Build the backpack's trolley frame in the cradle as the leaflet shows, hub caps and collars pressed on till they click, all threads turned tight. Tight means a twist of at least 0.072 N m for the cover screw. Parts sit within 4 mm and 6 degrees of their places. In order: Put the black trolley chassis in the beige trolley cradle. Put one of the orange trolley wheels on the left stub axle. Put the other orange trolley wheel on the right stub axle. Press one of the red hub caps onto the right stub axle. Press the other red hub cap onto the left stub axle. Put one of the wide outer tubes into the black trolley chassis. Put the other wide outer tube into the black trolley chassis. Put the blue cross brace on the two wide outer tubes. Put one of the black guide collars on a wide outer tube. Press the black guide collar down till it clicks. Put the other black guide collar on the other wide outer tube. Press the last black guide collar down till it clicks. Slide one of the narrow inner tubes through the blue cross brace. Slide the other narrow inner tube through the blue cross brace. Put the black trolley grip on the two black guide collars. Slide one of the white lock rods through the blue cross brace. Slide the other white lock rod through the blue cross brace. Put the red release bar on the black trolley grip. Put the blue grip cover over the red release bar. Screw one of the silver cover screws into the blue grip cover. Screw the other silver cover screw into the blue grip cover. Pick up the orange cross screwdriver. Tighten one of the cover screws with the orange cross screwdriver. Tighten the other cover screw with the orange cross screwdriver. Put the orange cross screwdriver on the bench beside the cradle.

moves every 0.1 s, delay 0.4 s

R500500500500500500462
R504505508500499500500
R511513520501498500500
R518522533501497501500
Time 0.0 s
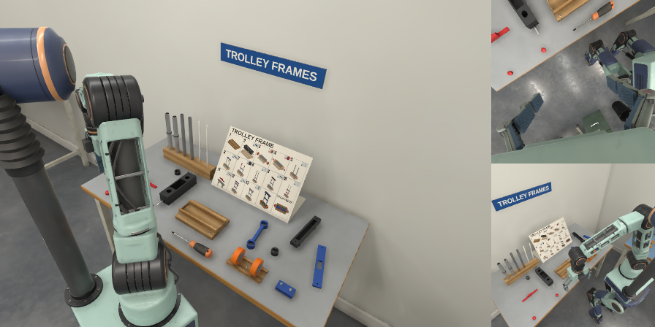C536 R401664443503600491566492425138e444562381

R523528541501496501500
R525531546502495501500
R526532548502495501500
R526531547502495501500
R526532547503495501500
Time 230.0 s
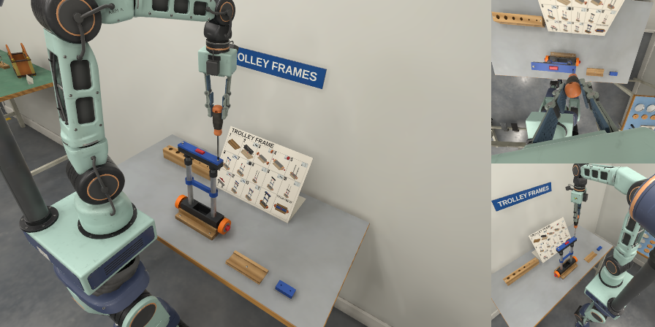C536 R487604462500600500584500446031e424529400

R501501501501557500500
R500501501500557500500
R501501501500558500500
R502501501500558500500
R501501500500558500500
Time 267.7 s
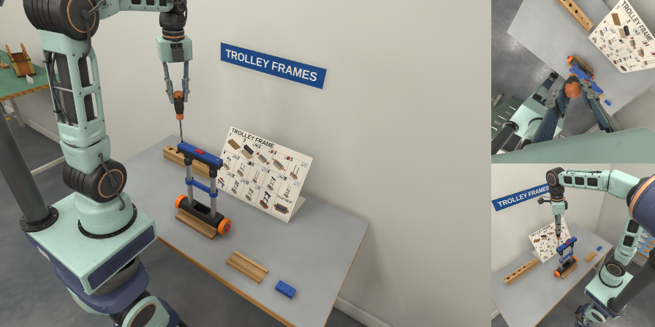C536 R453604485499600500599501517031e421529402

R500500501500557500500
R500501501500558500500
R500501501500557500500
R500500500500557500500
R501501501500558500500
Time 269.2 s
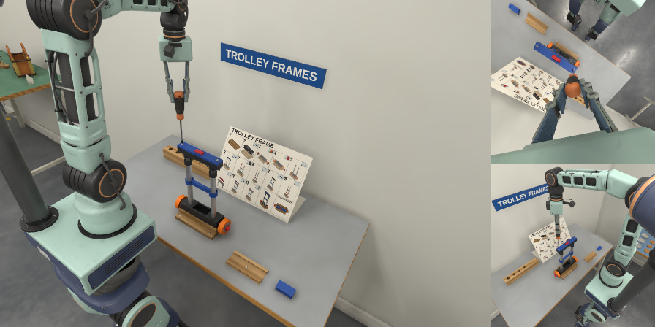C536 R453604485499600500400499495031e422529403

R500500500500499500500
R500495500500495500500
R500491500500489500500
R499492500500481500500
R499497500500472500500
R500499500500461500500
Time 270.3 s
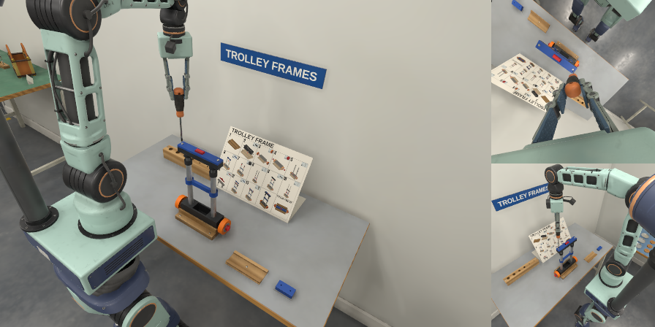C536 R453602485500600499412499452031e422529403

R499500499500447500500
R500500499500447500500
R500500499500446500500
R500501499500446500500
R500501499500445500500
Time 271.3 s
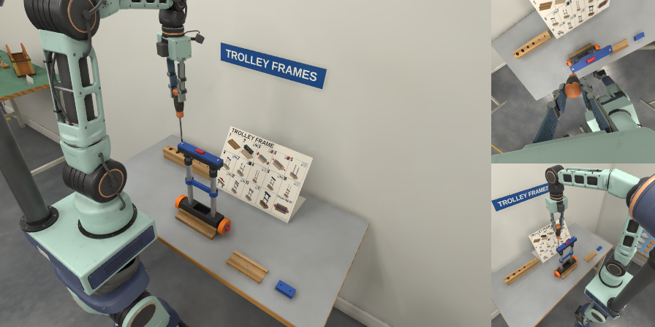C536 R452602485500600500582500443031e421529403

R500500500500498500500
hold
hold
R501500500500497499500
R501501500500494499500
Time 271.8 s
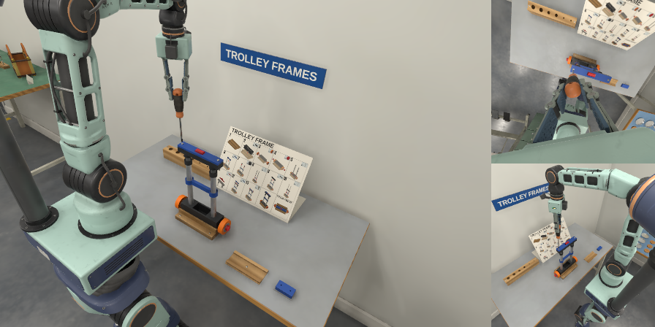C536 R452602485500600500600500498031e421529403

R500504500500495500500
R500505500
R500503500
R500501500
hold
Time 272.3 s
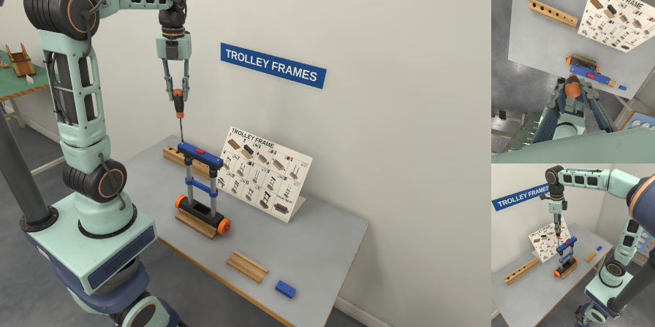C536 R453603485500600500600500504031e421529403

hold
R500500500500522500500
R499500500500543500500
R499500501500551500500
R499499501500552500500
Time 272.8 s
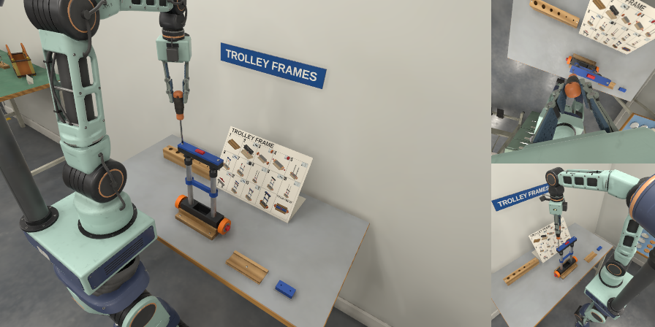C536 R453604485500600500600500501031e421529403

R500499501500552500500
R500500501501552500500
R500500501501552500500
R500500500500549500500
R500500500499531501500
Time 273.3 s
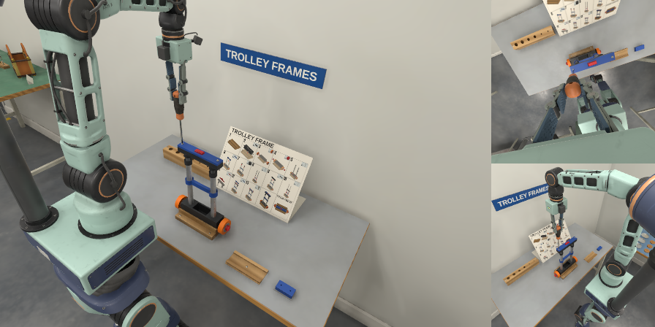C536 R452604485500600499566500424031e421529403

hold
R500500500500502500500
hold
hold
hold
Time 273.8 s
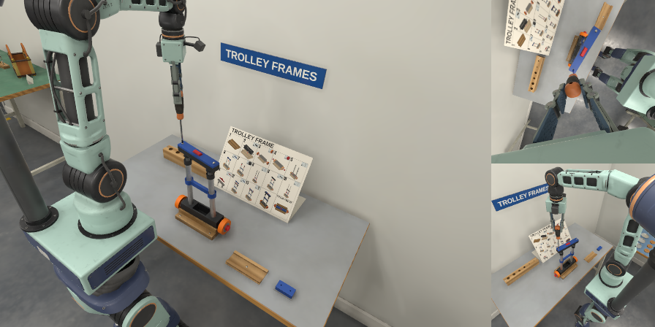C536 R452604485500600500506500400031e421529403

R500500500499499501500
R500500499499492501500
R500500499500485500500
R500500499500482500500
R500499499500483500500
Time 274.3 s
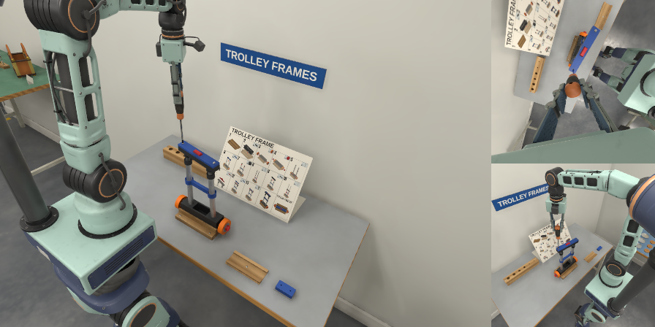C536 R452604485500600500506500400031e421529403

R500500500500490500500
R500500500500496500500
hold
hold
R500500500500499500500
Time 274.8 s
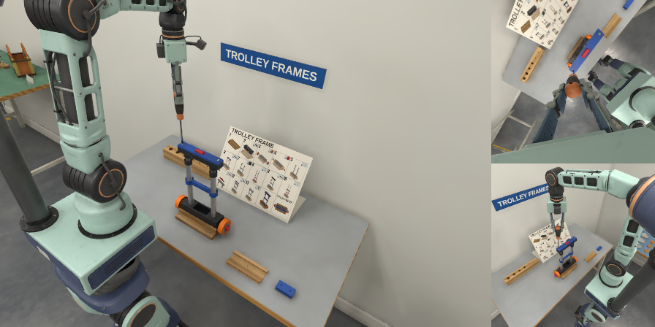C536 R452604485500600500533500406031e421529403

R500499500500498500500
hold
hold
R500500500
hold
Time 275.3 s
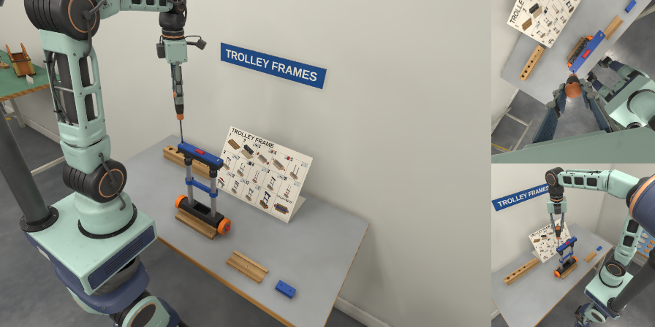C536 R452604485500600500535500406031e421529403

hold
R500500500500499500500
R499500500500498500500
hold
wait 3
R500496500500503500500
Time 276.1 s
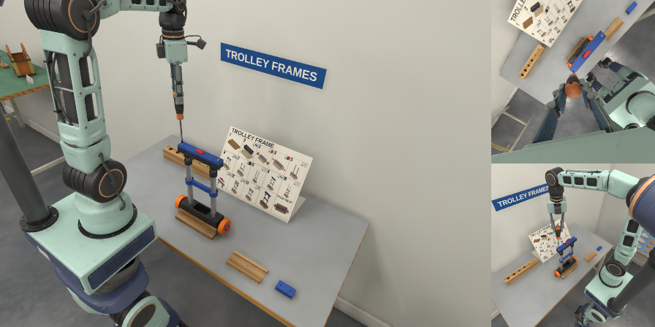C536 R452604485500600500537500407031e421529403

R501490500500505500500
R506481498500504500500
R514476494501503501500
R530480484503506504500
R544488472504509506500
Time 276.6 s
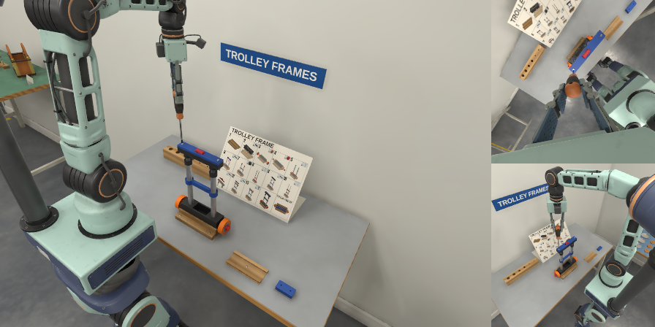C536 R452602485500600500533500406031e421529403

R548489462504511507500
R543487457504512507500
R537491454503511507500
R533502453503511507500
R523524459503511508500
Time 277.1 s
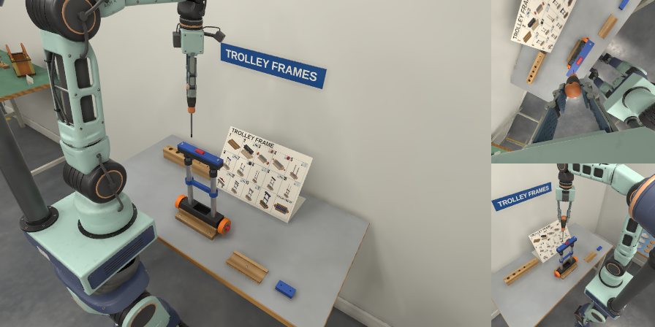C536 R473592472490599506518508402031e423528401

R510544467502510508500
R501555476501510508500
R495558483501511508500
R491559488502511508500
R489560490502510508500
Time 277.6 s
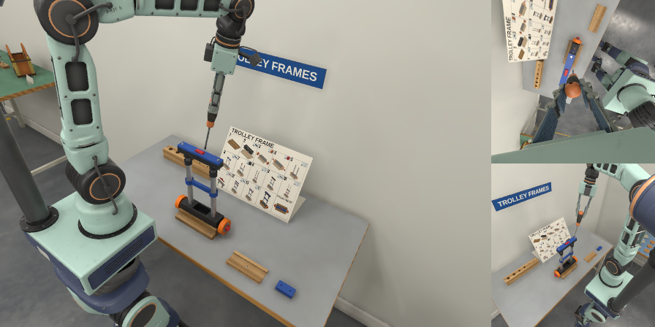C536 R486601452478596515497515401031e425528398

R487560493501510509500
R486560494501510509500
R486559495501510509500e532508513
R486559495500510509500
R486559495500509510500
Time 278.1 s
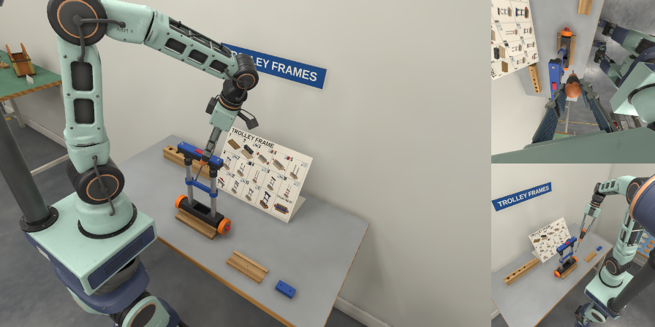C536 R481634445466591523475515404031e432530402

R485559496500509510500
R485560495500509510500
R486559495500509509500
R487557495499508508500
R487553495499506507500
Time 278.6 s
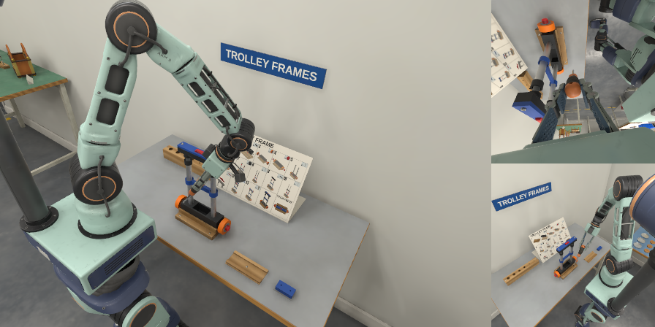C536 R473667442454583531456508411031e455538412

R490544497
R494532498
R497524499
R501521499500500499506
R507519495
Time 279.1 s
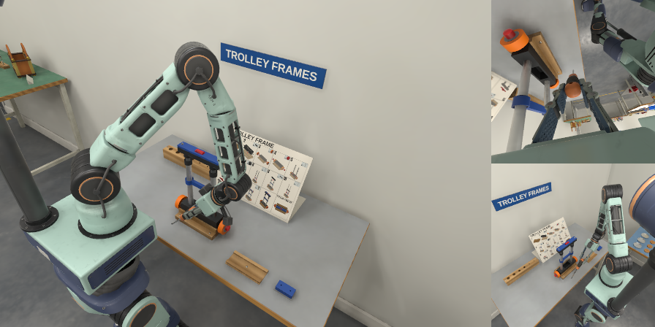C536 R466698440446576536444500417031e482559418

R511518491
R513518490
R513519491
R512520492
R511521492
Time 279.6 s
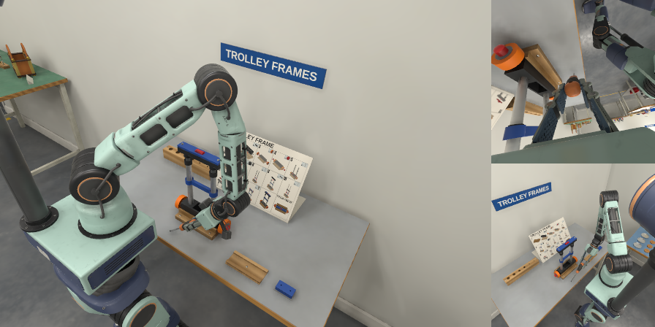C536 R468709438446576536445501417032e490570418

R510521493499501498500
R509522494
R507523495
R506523496499500499500
R505524497
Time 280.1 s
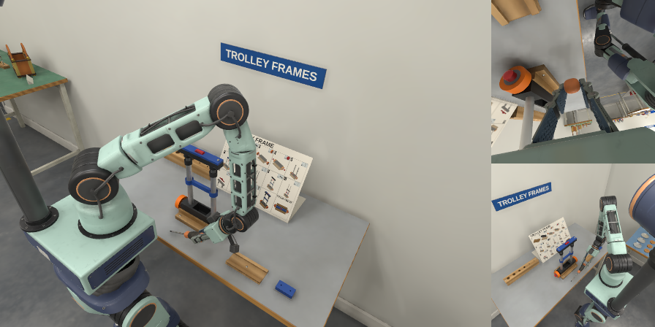C536 R475722433447576537444501417032e497581416

R503522498
R501513499
R500505499
R500502500
hold
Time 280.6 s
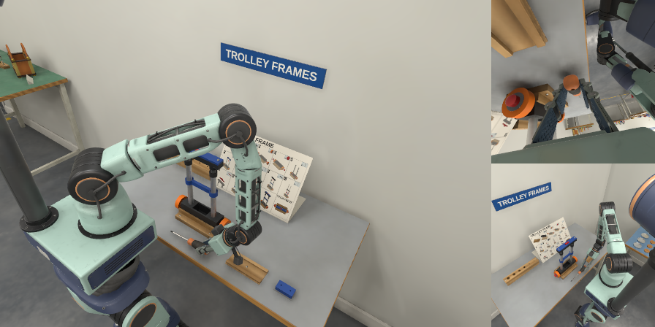C536 R477733432446576536444500417032e502593415

R500502500500500500519
hold
R500502500
hold
hold
